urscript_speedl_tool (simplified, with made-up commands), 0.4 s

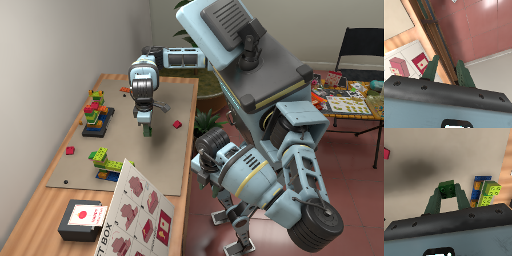R -170 806 851, -1 100 0, 0 0 -100, 30. L 63 760 533, 0 100 0, 79 0 -62, 40. Base. Camera 963, 1 68 73, 100 -1 0

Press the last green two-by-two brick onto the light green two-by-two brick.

right: speedl(in_tool([-0.037, 0.068, 0.006, 0.00, 0.00, 0.14]), a=5)
right: rq_move(208)
left: speedl(in_tool([0.000, 0.000, 0.000, 0.00, 0.00, 0.00]), a=5)
left: rq_move(164)
set_base([0.000, 0.000, 0.000])
